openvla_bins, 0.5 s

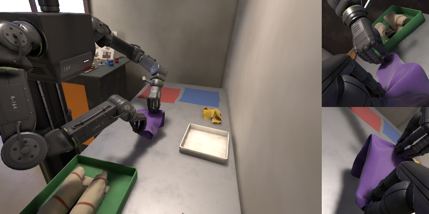R -110 99 815, 1 85 52, 52 -45 73, 0, tips 11 31 106, 17 43 106, 2 39 106, -11 38 102, -24 40 92. L -49 13 888, -5 94 35, 19 -33 92, 0, tips 13 -28 105, 18 -40 105, 5 -40 106, -11 -38 102, -23 -40 92. Base. Camera 1383, 3 -88 -48

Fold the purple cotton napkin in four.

125 114 123 130 127 125 0 128 128 128 128 128 128 128 128 128 128 128 128 128 128 128 125 116 128 133 128 128 0 128 128 128 128 128 128 128 128 128 128 128 128 128 128 128 128 128 128
